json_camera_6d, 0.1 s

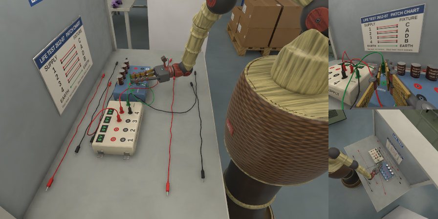R -154 -154 1053, -96 23 -16, -28 -66 70, 11. Base. Camera 730, 0 -73 -68
{"arm": {"position": [-0.154, -0.154, 1.053], "rotation": [-0.059, -0.718, -0.693, -0.276, -0.656, 0.703], "gripper": 0.011}, "base": [0.000, 0.000, 0.000]}

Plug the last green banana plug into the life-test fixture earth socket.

{"arm": {"position": [-0.152, -0.153, 1.053], "rotation": [-0.059, -0.718, -0.694, -0.276, -0.656, 0.702], "gripper": 0.000}, "base": [0.000, 0.000, 0.000]}
